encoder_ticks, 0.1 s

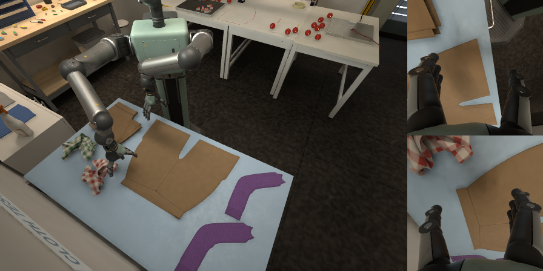R joints 104 26 -123 71 -69 20 -6, 643 -257 931, 0 -1 -100, -77 64 0, 126, tips 0 -76 145, 23 74 147, 0 74 147, -23 74 147. L joints 107 -11 -106 119 -66 6 164, 276 -94 929, -1 1 -100, -57 82 1, 126, tips 0 76 145, 23 -74 147, 0 -74 147, -23 -74 147. Torso joints 748. Base. Camera 1177 105 1824, -60 7 -80, 11 99 0
3234,2349,644,2852,1267,2278,1983,126,0,-76,145,23,74,147,0,74,147,-23,74,147,3267,1922,847,3400,1302,2118,3908,126,0,76,145,23,-74,147,0,-74,147,-23,-74,147,748,0,0,2048

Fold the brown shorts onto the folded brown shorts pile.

3235,2350,645,2857,1266,2275,1986,126,0,-76,144,23,74,147,0,74,147,-23,74,147,3267,1924,848,3404,1302,2116,3911,126,0,76,145,23,-74,147,0,-74,147,-23,-74,147,748,10,-27,2080
